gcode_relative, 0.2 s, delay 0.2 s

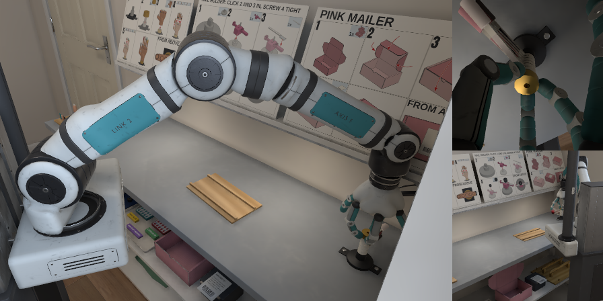R 711 -163 95, 2 1 -100, -94 -33 -2, 21, tips 0 -19 146, 89 -29 145, 11 14 146, -11 16 146, -89 -29 145. Base. Camera 203 -615 654, 27 82 -50, 95 -31 1

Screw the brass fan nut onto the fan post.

G91 G1 X0.6 Y0.2 Z0.0 A-0.2 B-0.1 C-4.2 S23.3
M100 (thumb) 0.0 -2.0 0.5
M100 (middle) 2.0 1.0 0.5
M100 (ring) -1.1 1.0 0.5
